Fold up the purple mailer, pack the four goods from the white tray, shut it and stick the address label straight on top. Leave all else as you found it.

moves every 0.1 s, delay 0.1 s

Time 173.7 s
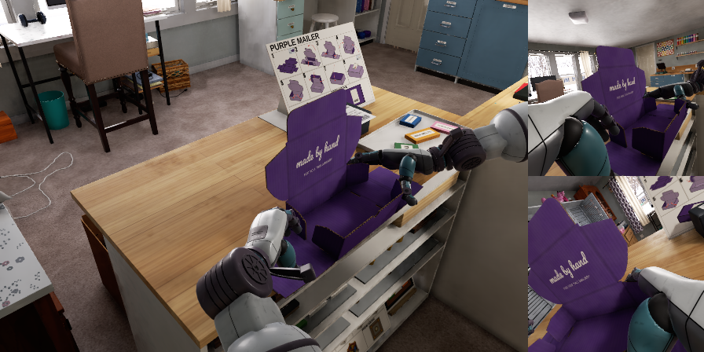C535 R567651455434540437432503573119t521459632i531655635m506657635e729595472 L514645394543582538506539408069t521487654i530397655m506397655e535636251

Rt501500501 L499502494500514511500
L499503494500514511500
Ri500498500 L499503495500514511500
Rt500501500 L500503495500515510500
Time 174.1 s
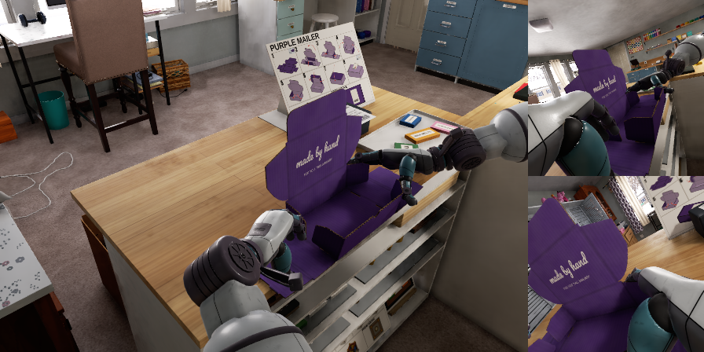C535 R567651455434540437432503573119t522459633i530655635m506657635e729595472 L513646391536588531480539410069t521487654i530397655m506397655e529632253

L499502494500515510500
L499503494500514511500
L500503494501514511500
Ri500500501 L500505494501514510500
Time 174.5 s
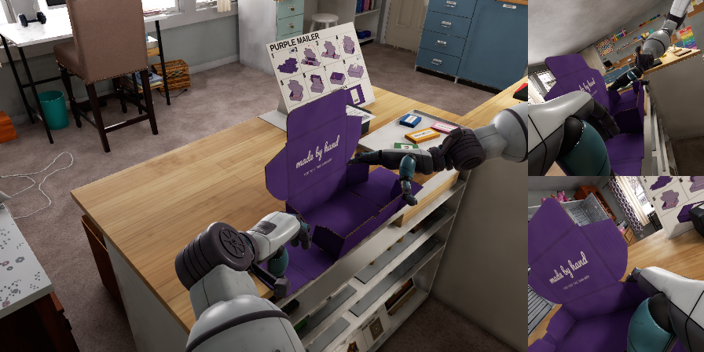C535 R567651455434540437432503573119t522459632i530654635m506657635e729595472 L513648389527593524455534417069t521487654i530397655m506397655e522629255

L500512495500513509500
L499517496500511508500
L500513497500506505500
Rt499501501 L500504499
